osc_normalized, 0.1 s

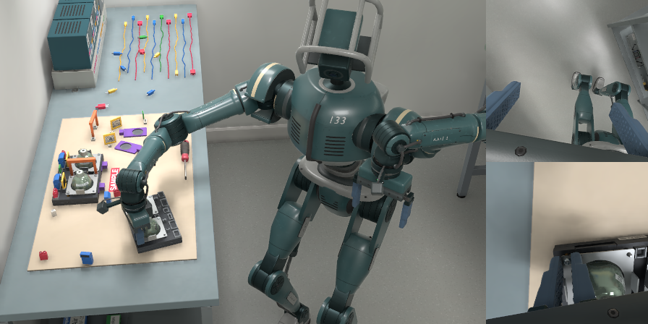R 576 -289 50, 0 0 -100, -45 -89 0, 12. L 365 316 323, 0 0 -100, 0 -100 0, 110. Base. Camera 1443 740 1339, -63 -48 -61, -60 80 -1

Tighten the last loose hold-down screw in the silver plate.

[-0.001, 0.004, -0.001, -0.001, 0.003, 0.326, 0.78, 0.000, 0.000, 0.000, 0.000, 0.000, 0.000, -1.00, 0.000, 0.000, 0.000]
